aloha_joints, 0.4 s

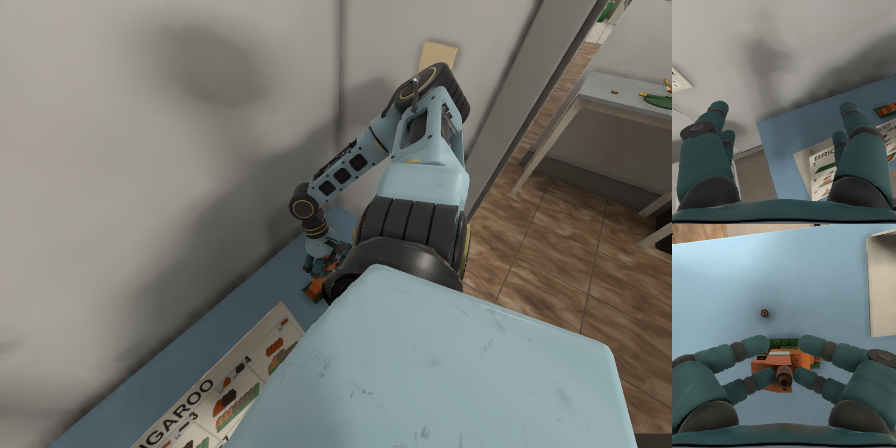R joints -12 99 -31 119 95 -63 -46, 224 -382 114, -35 13 -93, 38 92 -1, 24, tips 19 -20 109, 19 20 109, -19 17 108, -19 -16 107. L joints 12 37 25 141 -104 97 -93, 423 237 437, 63 -52 -58, -63 -78 1, 112, tips 19 66 131, 19 -66 131, -19 -66 131, -19 66 131. Torso joints 757. Base. Head -67 50. Camera 82 -72 713, 25 -59 -76, -92 -39 0
[0.204, 0.640, 0.435, 2.457, -1.812, 1.695, -1.619, 1.00, 0.019, 0.066, 0.131, 0.019, -0.066, 0.131, -0.019, -0.066, 0.131, -0.019, 0.066, 0.131, -0.206, 1.726, -0.548, 2.076, 1.653, -1.098, -0.795, 0.22, 0.019, -0.020, 0.109, 0.019, 0.020, 0.109, -0.019, 0.017, 0.108, -0.019, -0.016, 0.107, 0.757, 0.000, 0.000, 0.000, -1.165, 0.869]

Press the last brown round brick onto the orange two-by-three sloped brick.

[0.203, 0.639, 0.436, 2.459, -1.812, 1.696, -1.619, 1.00, 0.019, 0.066, 0.131, 0.019, -0.066, 0.131, -0.019, -0.066, 0.131, -0.019, 0.066, 0.131, -0.203, 1.735, -0.551, 2.083, 1.656, -1.094, -0.792, 0.25, 0.019, -0.022, 0.109, 0.019, 0.022, 0.109, -0.019, 0.022, 0.108, -0.019, -0.022, 0.109, 0.757, 0.000, 0.000, 0.000, -1.162, 0.869]
